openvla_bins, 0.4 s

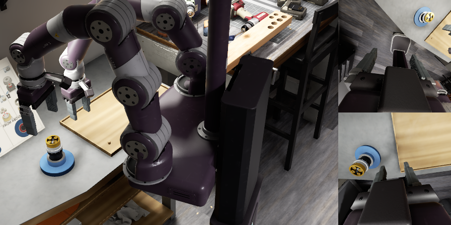R -311 -3 1806, 1 77 63, 65 -49 59, 51. L -344 16 1405, 1 77 64, 36 -60 71, 94. Base. Camera 1309, -1 -77 -64

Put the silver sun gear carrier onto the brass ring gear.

172 107 184 128 128 128 138 128 128 128 128 128 128 255 128 128 128
